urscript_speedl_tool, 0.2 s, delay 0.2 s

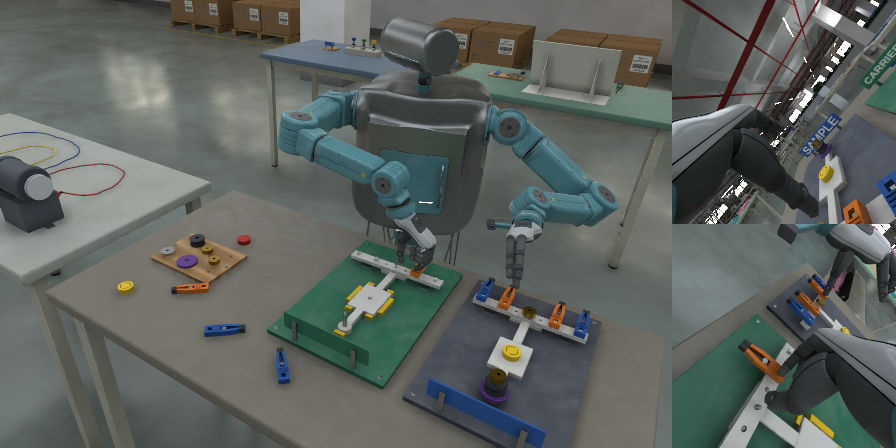R 194 687 983, -16 98 12, 83 20 -51, 15, tips 15 23 124, 15 64 124, 7 43 74. L 384 616 833, -13 71 -69, 39 68 62, 96, tips 15 12 123, 21 -106 124, 4 -106 125. Base. Camera 748, 1 51 86, 100 -2 0

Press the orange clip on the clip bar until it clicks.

speedl(in_tool([0.005, -0.017, -0.048, -0.07, -0.03, 0.01]), a=5) # right
rq_move(173) # right
set_thumb([-0.001, -0.029, 0.000]) # right
set_index([0.005, 0.052, -0.004]) # right
set_middle([0.000, 0.000, 0.000]) # right
speedl(in_tool([0.000, 0.000, 0.000, 0.00, 0.00, 0.00]), a=5) # left
rq_move(0) # left
set_thumb([0.000, 0.000, 0.000]) # left
set_index([0.000, 0.000, 0.000]) # left
set_middle([0.000, 0.000, 0.000]) # left
set_base([0.000, 0.000, 0.00])
